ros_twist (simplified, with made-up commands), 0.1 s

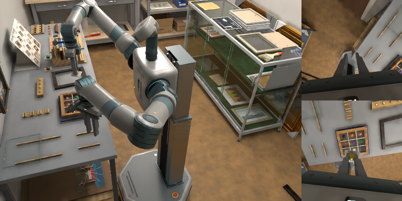R 436 -263 283, 0 0 -100, -35 -94 0, 19. L 437 266 282, 0 0 -100, 64 -77 1, 31. Base. Camera 512 1192 1190, -28 -73 -63, -94 35 2

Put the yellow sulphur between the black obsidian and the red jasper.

right_twist: {linear: {x: 0.000, y: 0.000, z: 0.000}, angular: {x: 0.00, y: 0.00, z: 0.00}}
right_gripper: {position: 0.000}
left_twist: {linear: {x: 0.000, y: 0.000, z: 0.000}, angular: {x: 0.00, y: 0.00, z: 0.00}}
left_gripper: {position: 0.031}
cmd_vel: {linear: {x: 0.021, y: 0.145}, angular: {z: -0.12}}
